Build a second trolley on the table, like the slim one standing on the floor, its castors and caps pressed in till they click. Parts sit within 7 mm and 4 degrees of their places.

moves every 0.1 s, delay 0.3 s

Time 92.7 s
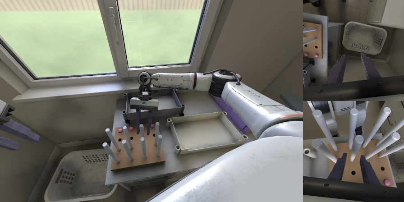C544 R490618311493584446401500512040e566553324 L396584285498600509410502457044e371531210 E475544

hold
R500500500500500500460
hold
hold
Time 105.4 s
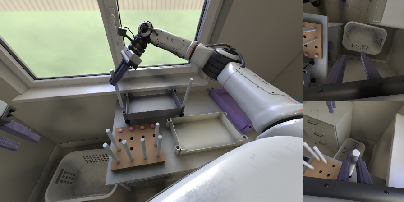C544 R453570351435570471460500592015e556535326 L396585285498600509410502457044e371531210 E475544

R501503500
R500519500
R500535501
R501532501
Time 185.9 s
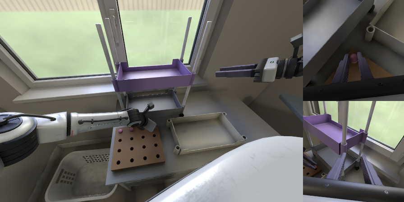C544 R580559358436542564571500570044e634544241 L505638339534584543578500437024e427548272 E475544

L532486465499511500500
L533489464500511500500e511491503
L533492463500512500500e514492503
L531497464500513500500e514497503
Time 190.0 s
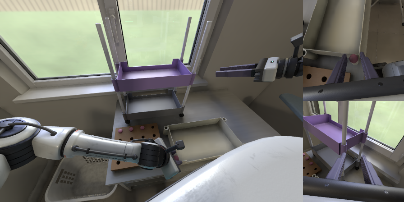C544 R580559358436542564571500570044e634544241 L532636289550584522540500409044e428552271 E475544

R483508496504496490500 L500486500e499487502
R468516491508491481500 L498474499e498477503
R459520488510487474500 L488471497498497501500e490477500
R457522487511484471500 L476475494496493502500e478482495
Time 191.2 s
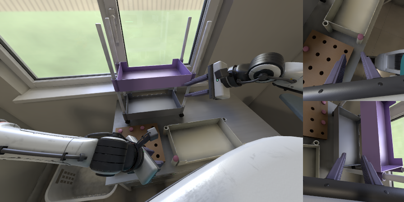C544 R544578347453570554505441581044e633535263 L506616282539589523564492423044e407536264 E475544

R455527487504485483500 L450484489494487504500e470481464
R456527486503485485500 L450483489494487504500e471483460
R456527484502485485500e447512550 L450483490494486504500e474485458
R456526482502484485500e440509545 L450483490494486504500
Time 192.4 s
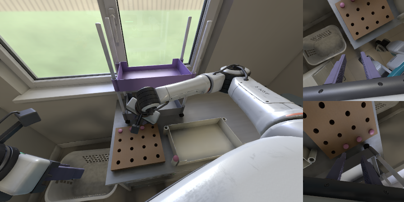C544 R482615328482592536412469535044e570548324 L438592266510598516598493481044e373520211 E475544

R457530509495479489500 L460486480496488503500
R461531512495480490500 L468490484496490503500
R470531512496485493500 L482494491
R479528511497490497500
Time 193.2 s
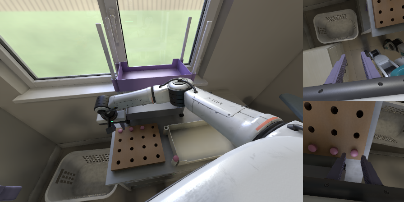C544 R451640332498598519401500486044e526556317 L412583253499600509600500508044e372526184 E475544

R500514501500501501500
R501527501
R501520500
R500506500
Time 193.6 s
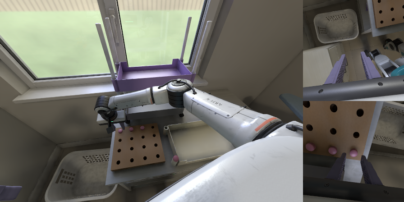C544 R450641332497598519401500485044e526557317 L411583253499600509600500508044e372526185 E475544

hold
R500500500501500500460
R500500501501500500460
R500499500500500500460
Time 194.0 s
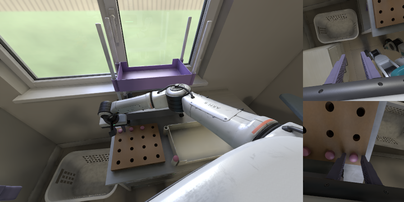C544 R451648332497598519401499486044e525561315 L411583253499600509600500508044e372526185 E475544

hold
hold
R500500500500500500470
hold
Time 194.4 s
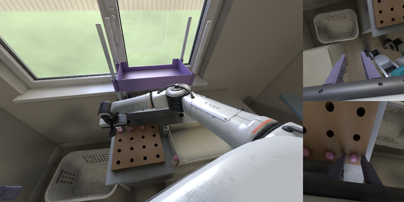C544 R451648332497598519401499486041e525561315 L411583253499600509600500508044e372526185 E475544

hold
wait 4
R501487500
R505475499
R519476496501500500500
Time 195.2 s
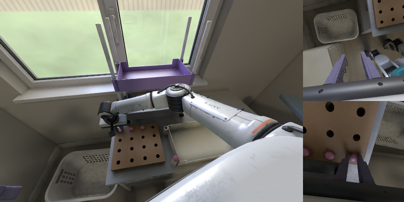C544 R451648332497598519401499486023e525561315 L411583253499600509600500508044e372526185 E475544

R535484492502500499500
R547490492502500499500e542487516
R552493494502499499500
R555495496502499498500
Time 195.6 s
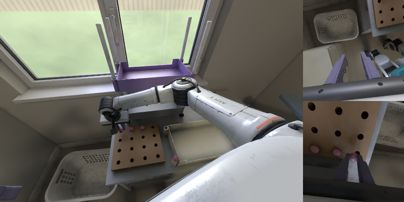C544 R457640331496598521401499486023e530557319 L411583253499600509600500508044e372526185 E475544

R556495500502500498500
R555494505501500498500
R554493510501500498500
R554493513501500499500
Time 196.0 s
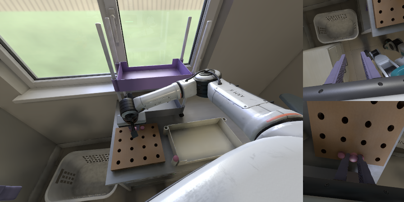C544 R479636328497597525401501485023e550552324 L411583253499600509600500508044e372526185 E475544

R553493515501499499500e552488490
R552493516501499499500e550487486
R551493517501500499500e549488482
R552494516
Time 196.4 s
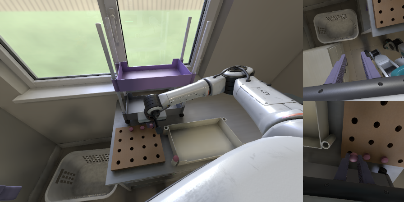C544 R503633333498596527401502484023e574548323 L411583253499600509600500508044e372526185 E475544

R553495515
R553496513
R553497511
R553498509
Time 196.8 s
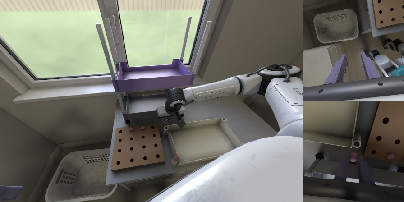C544 R526630340498596528401503484023e596544315 L411584253499600509600500508044e372526185 E475544

R554499507
R555499505499500499500
R555500503
R555501503499500500500
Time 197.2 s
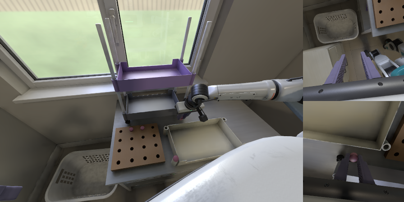C544 R550629344498596528401503484023e615541300 L411584253499600509600500508044e372526185 E475544

R555500502498500500500
R554499502498500500500e513498466
R554498503498500500500e511501469 Le500501501
R554498504498500500500e508501474
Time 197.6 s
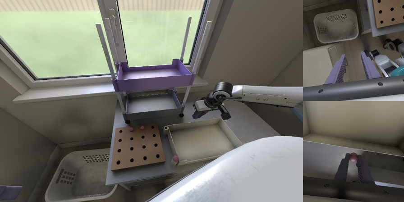C544 R574629345498597526401502484023e627539282 L411584253499600509600500508044e372526185 E475544

R554498504498500500500e506499480
R554500503498500500500e504500485
R553501504498500500500
R545506503498500500500
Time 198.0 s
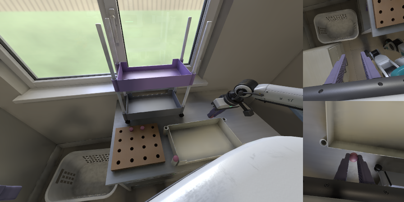C544 R595628347497597523401501484023e632538269 L411583253499600509600500508044e372526185 E475544

R533509503
R518507502499500499500
L500500500
hold
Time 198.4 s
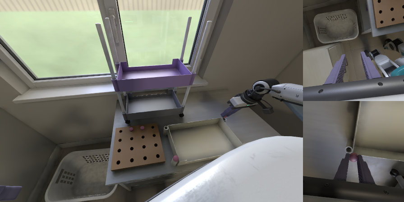C544 R619630348496598520401499484023e633538264 L411583253499600509600500508044e372526185 E475544

hold
R500504499
R500508499
R499510499
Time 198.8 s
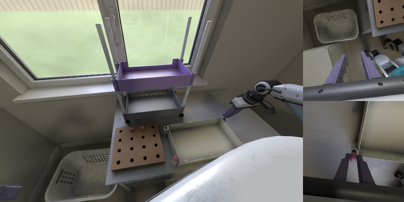C544 R622631348497598519401500484023e633538265 L411583253499600509600500508044e372526185 E475544

R499512499
R500512500
R500512501
R500513500
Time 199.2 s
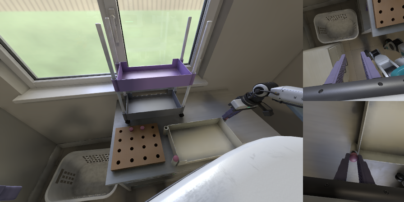C544 R622634348497598519401500484023e632538266 L411583253499600509600500508044e372526185 E475544

R500515499500499500500
R501516499
R501516499
hold
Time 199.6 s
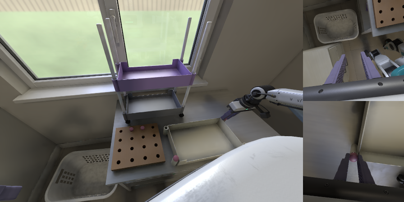C544 R622637349497598520401500484023e632538269 L412583254499600509600500508044e372527185 E475544

hold
R500508499
R500502499499500500521
R500501499
hold
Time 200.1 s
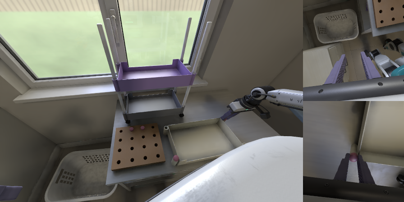C544 R622637349497598521401500484023e633538269 L412584254499600509600500508044e372527186 E475544

hold
hold
hold
R500497501
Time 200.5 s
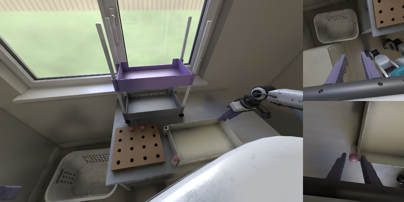C544 R622637348497598520401500484044e632538267 L411583253499600509600500508044e372526185 E475544

R500485501e501502493
R498475500500499500500e502504489
R489477498499497500500e502501492
R478486498499494499500
R464497497499490499500
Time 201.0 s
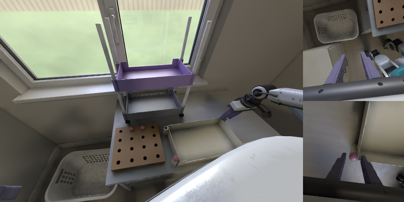C544 R622634348497598520401500484044e632538266 L411583253499600509600500508044e372526185 E475544

R453503496499487499500
R449506495499486498500
R448507496499486498500
R448506496499486499500
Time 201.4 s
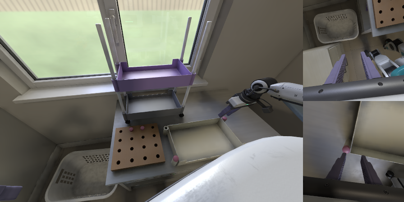C544 R612628347496598519403501475044e633538265 L411583253499600509600500508044e372526185 E475544

R449505495498486499500
R449504494498487499500
R448504494499487499500
R448503495499486499500
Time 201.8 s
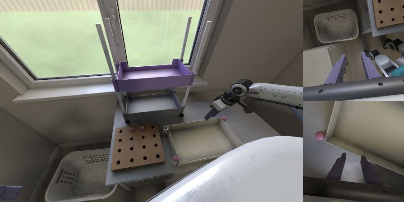C544 R590631345495599516411503455044e630538274 L411583253499600509600500508044e372526185 E475544

R448501495499486498500
R449500494499487498500
R449500493498487499500e473501535
R449500493498486499500
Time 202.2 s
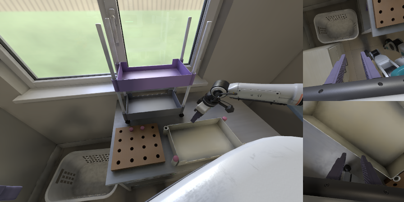C544 R567632343494599513422504437044e624540288 L411583253499600509600500508044e372526185 E475544

R449500494498486498500
R448502493498486498500
R449502495498486499500
R449502496498485499500e455502527
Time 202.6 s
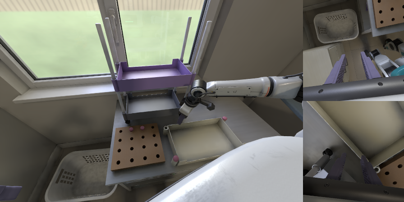C544 R544632340495599510437505422044e612541303 L411583253499600509600500508044e372526185 E475544

R449503496498485498500
R448504497498486498500
R449505498498487499500
R449507498498486499500
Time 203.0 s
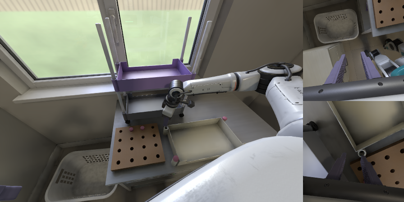C544 R521633338496600505456503410044e593542317 L411583253499600509600500508044e372526185 E475544

R452510498498487499500
R460513500499489499500
R471515500500492500500
R485510500
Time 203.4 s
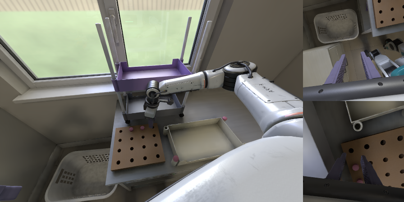C544 R502635337498600502474501404044e570545324 L411583253499600509600500508044e372526185 E475544

hold
hold
R501501500500500500500
hold
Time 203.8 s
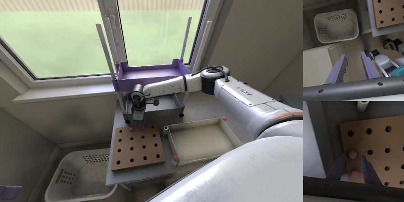C544 R486641337500600500488500401044e556549325 L411583253499600509600500508044e372526185 E475544

hold
R501508500
R501516501
R501518501
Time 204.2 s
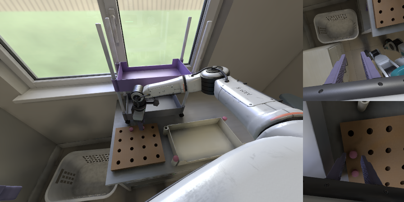C544 R486641337500600500488500401044e556550325 L411583253499600509600500508044e372526185 E475544

R500515501
R500509500
hold
hold
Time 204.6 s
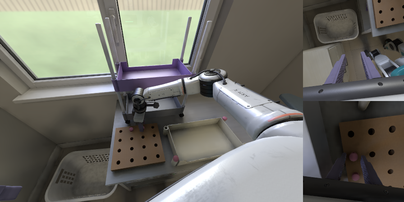C544 R486646337500600500488500401044e555552324 L411583253499600509600500508044e372526185 E475544

R500500500500500500460
R500500500500500500460
R500500500500500500460
hold
R500500500500500500474
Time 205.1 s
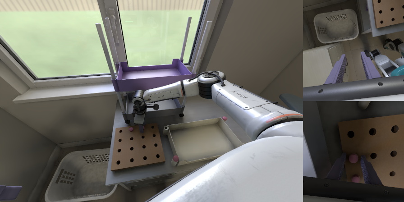C544 R486649337500600500488500401044e555554324 L411583253499600509600500508044e372526185 E475544

hold
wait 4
R501486500e503490502
R503472499e506481504
R511466497501500500500e517479503 Le501497500
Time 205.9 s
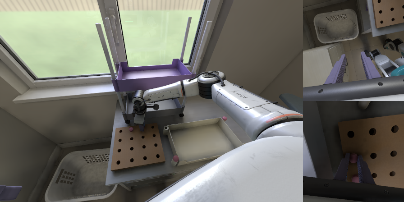C544 R486649337500600500488500401023e555554324 L411583253499600509600500508044e372526185 E475544

R522467495502499500500
R532471495
R540477494501500500500
R544482494
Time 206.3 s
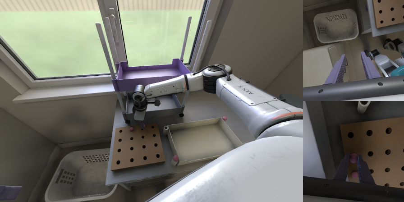C544 R488639336500600501488501401023e559547325 L411583253499600509600500508044e372526185 E475544

R546487494499499499500
R545493494498499499500
R541501495497499499500
R529510496
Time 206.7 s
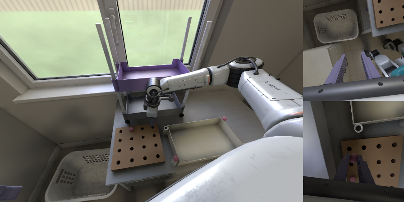C544 R505628334498600504489504401023e578541323 L411583253499600509600500508044e372526185 E475544

R517516497498500499500
R507512499
hold
hold
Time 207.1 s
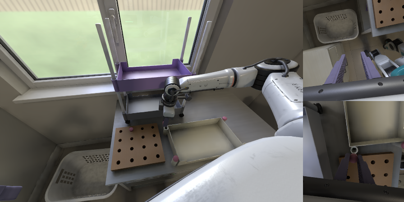C544 R521628332499600501490501400023e593540317 L411583253499600509600500508044e372526185 E475544

R500500500
R500501500
R500504500
R500508500500499500500
R499511500
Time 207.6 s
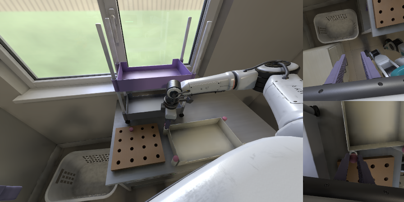C544 R523631331500600500490500400023e594541316 L411583253499600509600500508044e372526185 E475544

R499512500
R500513500e496501502
R500513500e495503502
R500513501e497505501
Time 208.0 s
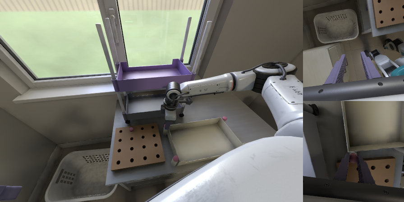C544 R523634331500600500491500400023e593543317 L411583253499600509600500508044e372526185 E475544

R500516500
R501517500500500500500
hold
hold
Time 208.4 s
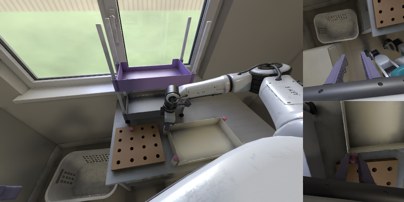C544 R523638332500600500491500400023e592544318 L411583254499600509600500508044e372526185 E475544

hold
R500509500
R500503500499500500521
R500501500
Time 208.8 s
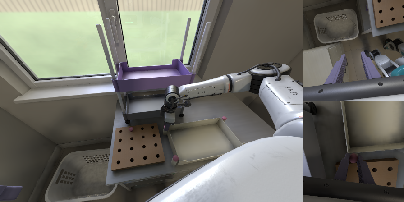C544 R523638332500600501491501400023e592544318 L411584254499600509600500508044e372526186 E475544

hold
hold
R500501500500500500500
hold
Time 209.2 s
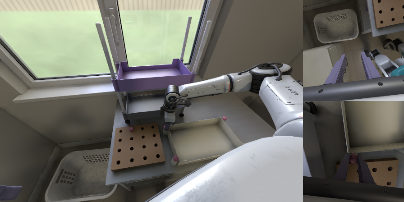C544 R523638331500600500491500400023e592543317 L411583253499600509600500508044e372526185 E475544

R500497500
R500485500
R499473500
R489472500
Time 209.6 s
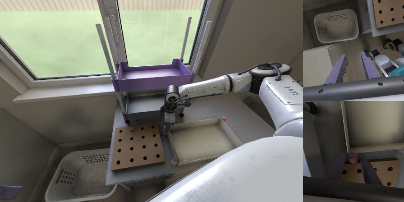C544 R523638331500600500491500400044e592544317 L411583253499600509600500508044e372526185 E475544

R477479501501501500500
R463490502502501500500
R452499502502500500500e455498517
R448505501
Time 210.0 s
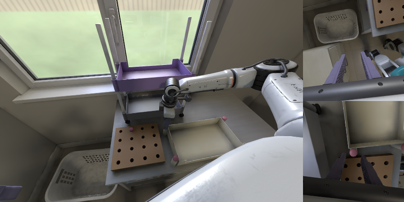C544 R521629332500600500491500400044e592540317 L411583253499600509600500508044e372526185 E475544

R447507502501501500500
R448510502
R449513502
R449516502499500501500
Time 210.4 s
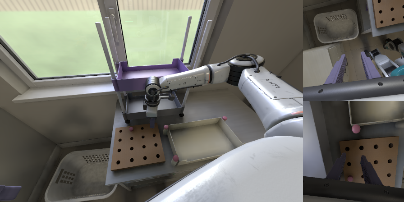C544 R499627332501600503490503401044e574539324 L411583253499600509600500508044e372526185 E475544

R452518503498501501500
R463522504
R477524504499500500500
R489516503
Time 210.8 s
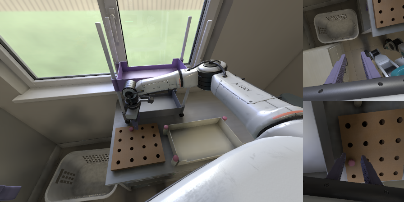C544 R477633333501600501489501401044e551544325 L411583253499600509600500508044e372526185 E475544

hold
R500501501501500501500
hold
R501501500
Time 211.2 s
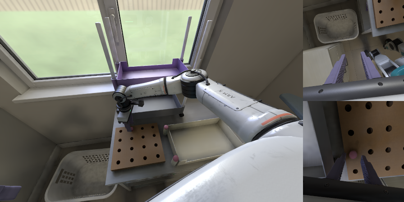C544 R468641334501600499489500401044e538551322 L411583253499600509600500508044e372526185 E475544

R501508501
R501516501501500501500
R501518500
R501515500
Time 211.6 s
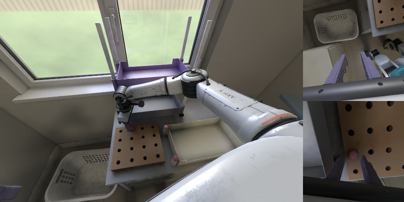C544 R468641335500600500489500401044e538551322 L411583253499600509600500508044e372526185 E475544

R499508500
R500503500
hold
R500500500500501500460
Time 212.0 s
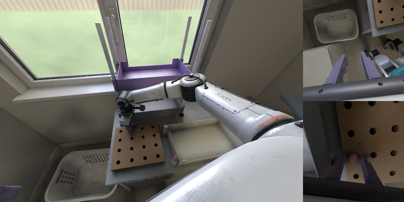C544 R468648335500600501489501401044e538554322 L411583253499600509600500508044e372526185 E475544

R500500500500501500460
R500500500500500500460
hold
R500500500500500500460
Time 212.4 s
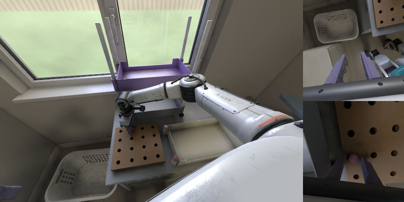C544 R468648335500600501488501401044e538555321 L411583253499600509600500508044e372526185 E475544

hold
hold
hold
hold
hold
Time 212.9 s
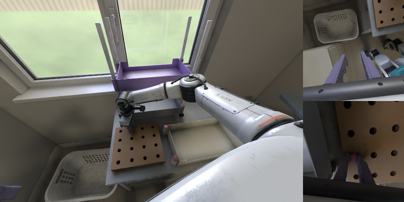C544 R468648335500600501488501401024e538555321 L411583253499600509600500508044e372526185 E475544

hold
R501487500
R504475499
R516474493499500500500
R530480486
R540485483499499500500
R546489482498499499500
